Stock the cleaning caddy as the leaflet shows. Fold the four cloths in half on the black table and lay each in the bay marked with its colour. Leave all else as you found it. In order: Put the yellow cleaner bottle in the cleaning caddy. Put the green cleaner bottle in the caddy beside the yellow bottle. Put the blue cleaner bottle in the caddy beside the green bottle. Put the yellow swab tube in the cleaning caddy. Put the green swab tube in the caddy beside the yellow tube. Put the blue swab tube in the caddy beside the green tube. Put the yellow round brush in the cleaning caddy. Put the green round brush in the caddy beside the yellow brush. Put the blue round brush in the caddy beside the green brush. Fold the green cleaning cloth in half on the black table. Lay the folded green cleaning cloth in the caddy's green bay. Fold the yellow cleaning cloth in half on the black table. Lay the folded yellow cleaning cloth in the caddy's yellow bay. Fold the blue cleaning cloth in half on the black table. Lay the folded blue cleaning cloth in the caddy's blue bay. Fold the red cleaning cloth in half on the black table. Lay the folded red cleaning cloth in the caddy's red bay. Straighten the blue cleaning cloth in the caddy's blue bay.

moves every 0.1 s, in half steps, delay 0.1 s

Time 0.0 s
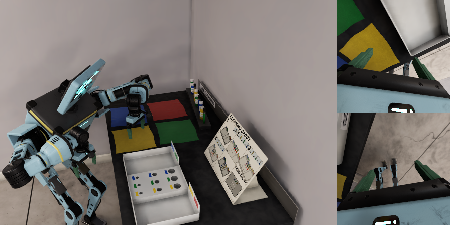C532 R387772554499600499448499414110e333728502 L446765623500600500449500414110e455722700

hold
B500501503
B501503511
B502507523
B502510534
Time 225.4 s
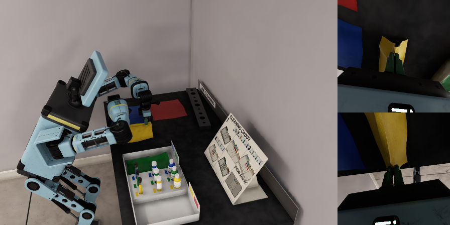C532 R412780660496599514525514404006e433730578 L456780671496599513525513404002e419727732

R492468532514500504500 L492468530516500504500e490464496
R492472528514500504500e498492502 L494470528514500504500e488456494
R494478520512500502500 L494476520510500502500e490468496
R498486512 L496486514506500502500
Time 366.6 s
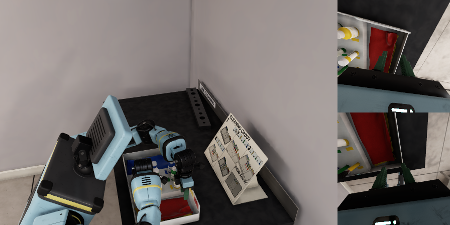C532 R468765490500600501526501403047e475723414 L510766504500600501525501403044e469722567

R502444468498500500540 L478442510498500500540
R502448468500500500530 L476446510500500500534
R502454472500500500527e480470474 L478454508500500500530
R502468478e482472480 L484466506
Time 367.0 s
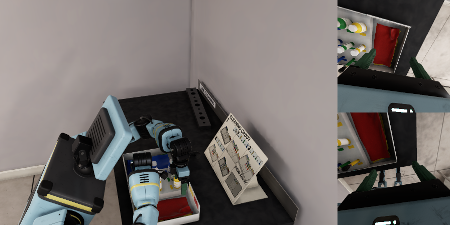C532 R469753483500600500526500403105e472718410 L506753506500600500526500403101e466716570

R500480486 L490478504
R502490492 L496490502
hold
L500500500
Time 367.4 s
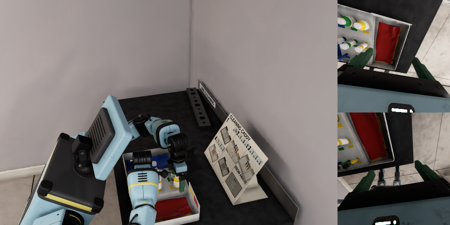C532 R469749480500600500526500403110e469714406 L504749506500600500526500403110e465714571

hold
hold
B494499500
B483497500
B471494500
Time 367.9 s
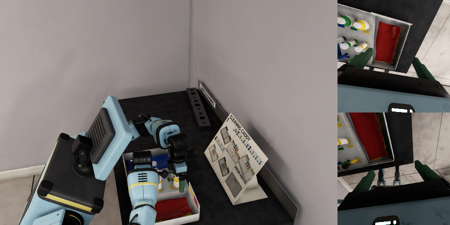C532 R469750480499600500526500403110e469714406 L503750506499600500526500403110e464714571

B460491501
L494496498 B451490501
B444489501
B440488501
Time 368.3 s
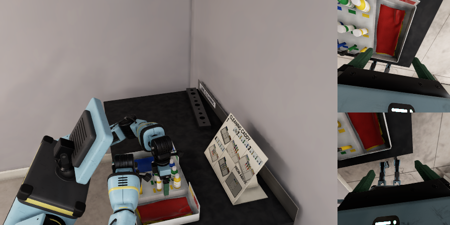C532 R450750475499600500526500403110e453714402 L484749501499600500526500403110e448714566

B438487501
B439487501
R500500500 B442488501
B447490501
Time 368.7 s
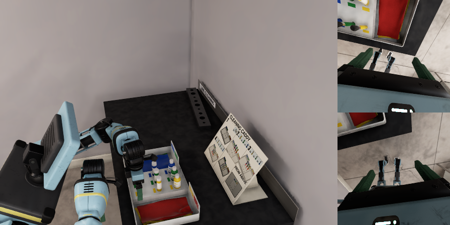C532 R422749468500600500526500403110e426714395 L457749494500600500526500403110e421714559

B454491500
B464492500
B474495500
B486497500
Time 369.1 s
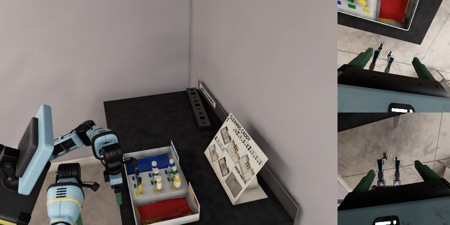C532 R403749463500600500526500403110e406714390 L437749489500600500526500403110e401714554

hold
hold
hold
hold
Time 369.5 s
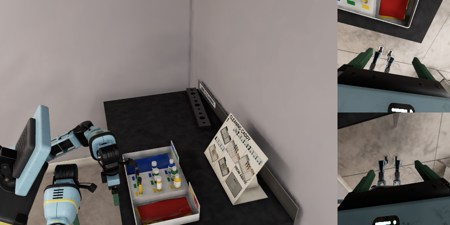C532 R402750463500600500526500403110e402714389 L437749489500600500526500403110e397714553

hold
hold
hold
R496502508500500500493 L500502504500500500493
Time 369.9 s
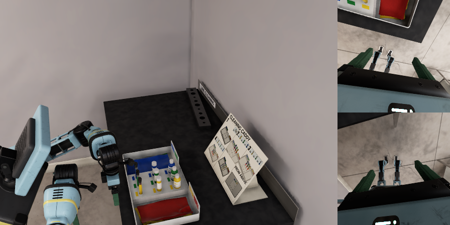C532 R402749463500600500526500403110e403714389 L436749489500600500526500403110e397714553

R490504520 L498502508
R484506536 L498506512
R480506548500500500493 L500508516500500500493
R478508556 L498510520
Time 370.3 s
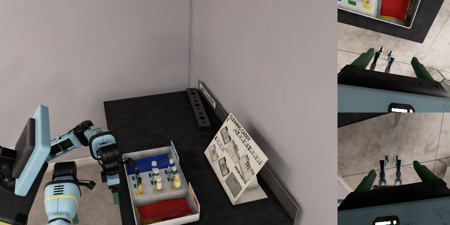C532 R400750467500600500526500403103e404714393 L436750490500600500526500403103e397714555

R476510558500502500493 L498510524500502500493
R474510556e504488554 L498510522
R476508552500500500493e500484550 L498508518500500500493
R482506540 L498506512
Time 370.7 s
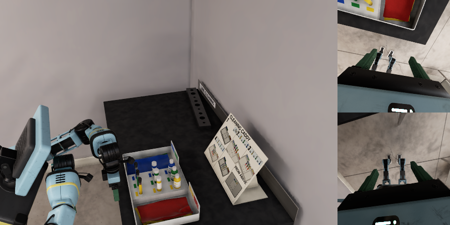C532 R394753481500600499525500403083e405712405 L435752495500600500525500403082e397715559

R490504526502500500493 L500504508500500500493
R496502510 L500504504
R500500502500500500493 L500502502500500500493
R500500500500500500500 L500500500
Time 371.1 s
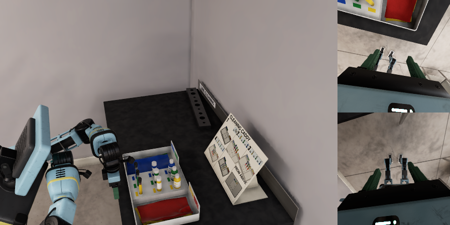C532 R392753486500600500525500403075e405710411 L435753497500600500525500403075e396716562

R500500500500500500493 L500500500500500500493
hold
R500500500500500500493 L500500500500500500493
B502502500
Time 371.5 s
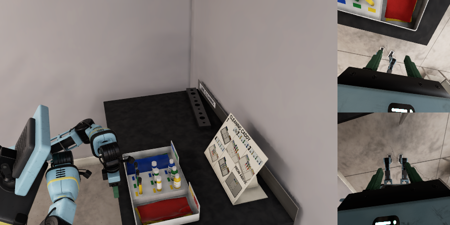C532 R392753486500600500525500403055e405710411 L435753497500600500525500403054e396716562

R500500500500500500493 L500500500500500500493 B503505500
B505509500
R500502502500500500493 L500500502500500500493 B507512500
B509515500
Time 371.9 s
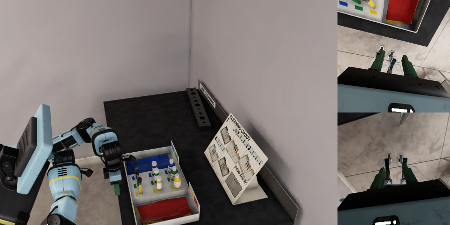C532 R393753488500600500525500403041e406710413 L437753500500600500525500403040e397716564

R500500500500500500493 L500500500500500500493 B510518500
B512521500
R500500502500500500493 L500500502500500500493 B514524500
B515527500
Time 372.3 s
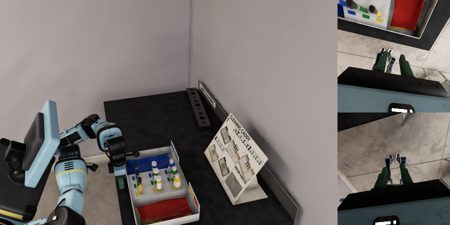C532 R397753497500600500525500403027e410710421 L441753508500600500525500403026e401716572

R502500502500500500494 L502502502500500500494 B516529499
B518530499
R500500500 L500500500 B519532500
B519534500
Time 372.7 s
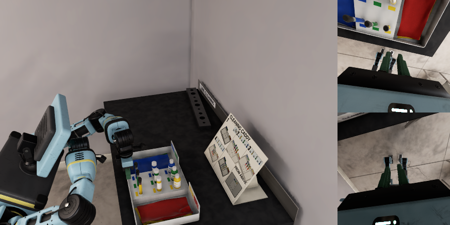C532 R404753510500600500525500403020e416710434 L447753522500600500525500403020e408716585

B520536500
B521537500
B522538500
B522538500
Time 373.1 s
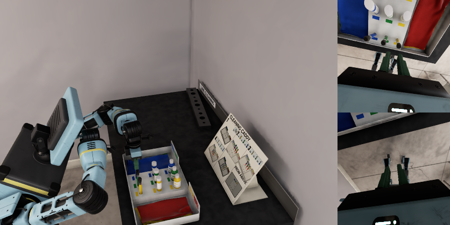C532 R412753527500600500525500403020e424710450 L455753538500600500525500403020e416716601

B522538500
B522538499
B522538499
B522538500
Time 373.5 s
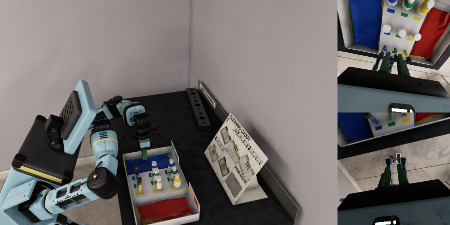C532 R421753544500600500525500403020e433710468 L464753556500600500525500403020e424716618

B521537500
B521536500
B520535500
B519533500
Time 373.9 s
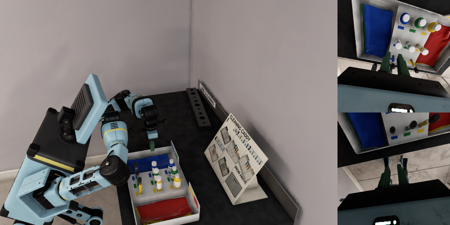C532 R429753561500600500525500403020e441710485 L473753573500600500525500403020e433716635

B517531500
B516528500
B515526499
B514524499
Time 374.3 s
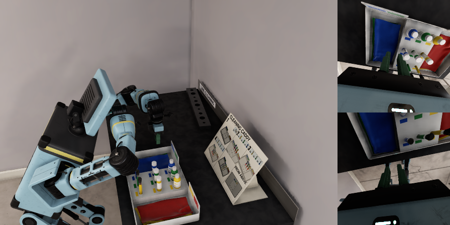C532 R436753575500600500525500403020e448710499 L479753587500600500525500403020e440716650

B513522500
B511519500
B509515500
B507512500
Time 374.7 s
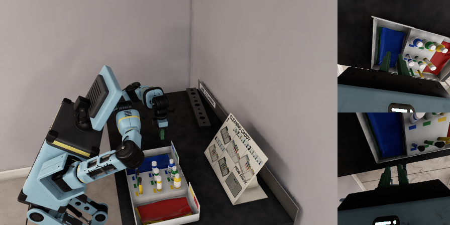C532 R440753584500600500525500403020e453710509 L484753595500600500525500403020e445716660

B505509500
B503506500
hold
hold
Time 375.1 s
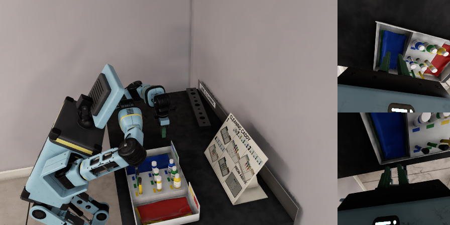C532 R442753588500600500525500403020e455710513 L486753599500600500525500403020e447716664

hold
hold
hold
R500518500 L500518500
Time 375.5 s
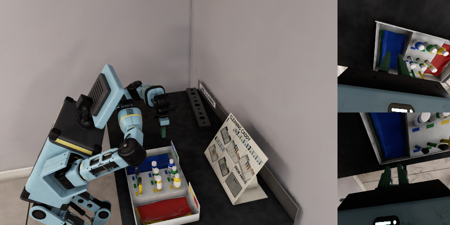C532 R442753588500600500525500403020e455710513 L486753599500600500525500403020e447716664

R500536500 L500536500
R502556502 L500558500
R502572502 L500572502
R500578500 L500578502
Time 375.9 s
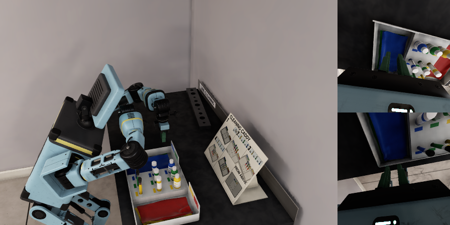C532 R442763588500600500525500403020e457714513 L486763599500600500525500403020e448720666

R500578500e512536502 L500578500
R500578500e510532502 L500578500
R500580502 L500578500
R502578502 L500578502
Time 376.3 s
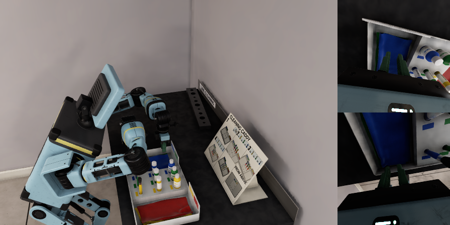C532 R442780588500600500525500403020e460723513 L486780599500600500525500403020e450729668

R502576500 L500576502
R500564500 L500564500e504526500
R500550500 L500550500
R500534500 L500534500
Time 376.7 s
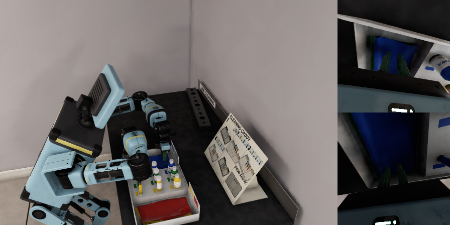C532 R442796588500600500525500403020e462732514 L485795600500600500525500403020e451736669

R500524500 L500524500
R500518500 L498518500
R500514500 L500514500
R500508500e500498502 L500510500
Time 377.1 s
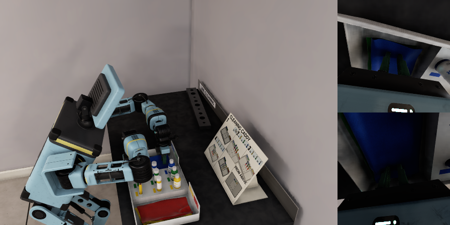C532 R442801588500600500525500403020e463736515 L485801600500600500525500403020e451739669

R500506500e498494506 L500506500
Re500500500 L500502500
R502504500500500500500
R500504500
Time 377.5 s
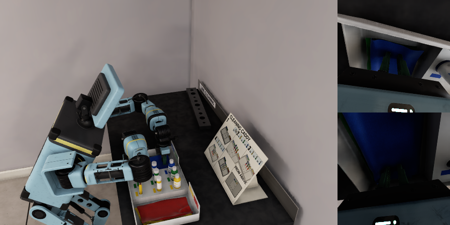C532 R442802588500600500525500403020e463735515 L485801600500600500525500403020e451740669

hold
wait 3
R500504502 L498502502
R498504504 L498504504
R496506508 L496504504
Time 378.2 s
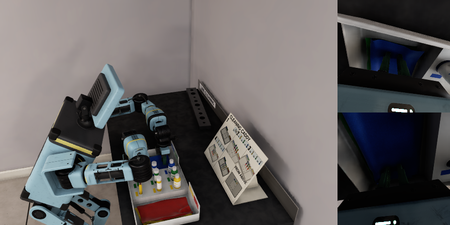C532 R442802588500600500525500403020e463735515 L485801600500600500525500403020e451740669

R496506508500502500500 L496504506
R496506506 L496504506
R498506506
L498504504
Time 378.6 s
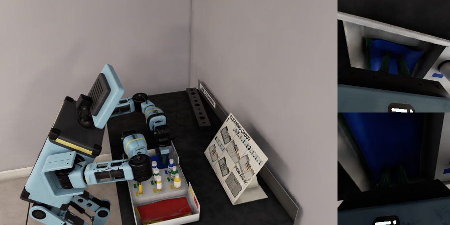C532 R441802590500600500524500403020e463735517 L485801600500600500525500403020e451740670

R498506504
hold
hold
hold
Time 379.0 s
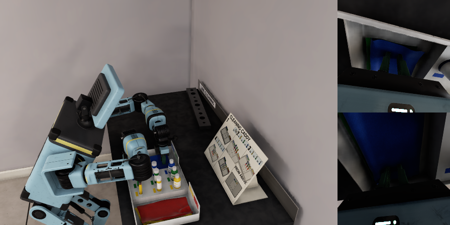C532 R441802590500600500524500403020e463735517 L484801600500600500525500403020e451740671

R502506500
R502506498 L502506502
R504506496 L504506500
R508508496 L506506500
R510508494 L508506498
R510508492 L508506498
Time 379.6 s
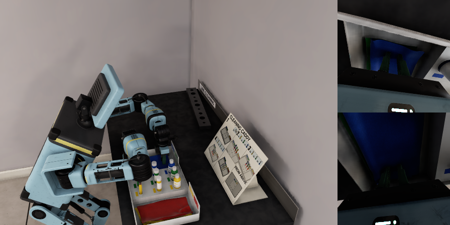C532 R441802590500600500525500403020e463736517 L485801600500600500525500403020e451740670

R510508492500498500500 L508506498502498500500
R508508494 L506506498
R506508496
L504504500
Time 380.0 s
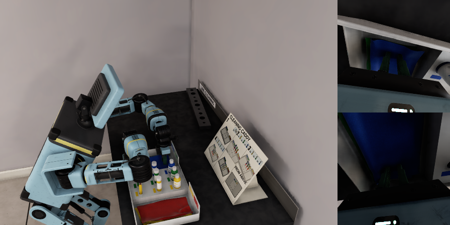C532 R443802589500600500525500403020e463736515 L486801600500600501525500403020e451740669

R504504498 L504502500
R504502498 L502500500
L502498500
R502500500 L502498502
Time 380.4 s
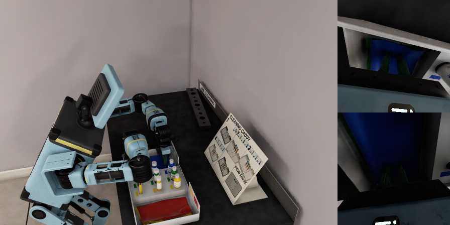C532 R443802589499600500525500403020e463736515 L486801600500600501525501403020e451740669

hold
hold
hold
R500500500500500498500 L500498500
R500498500
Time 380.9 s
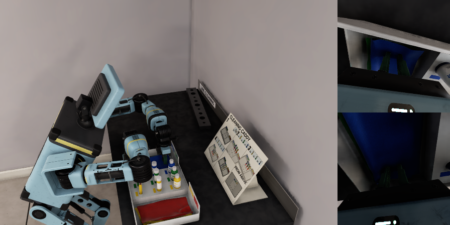C532 R443801589500600500525500403020e463736515 L486801600500600501526501403020e451740669

L500498500
R500498502 L500498502498502502500
R498498504 L498498504
R496500506 L496500504500500500500
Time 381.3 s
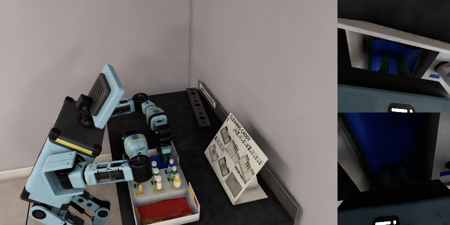C532 R443801589500600500525500403020e463735515 L486800600499600500525500403020e451740669

R496500506 L496500504
R496500506 L498500504
R496500506 L498500504
L498500504
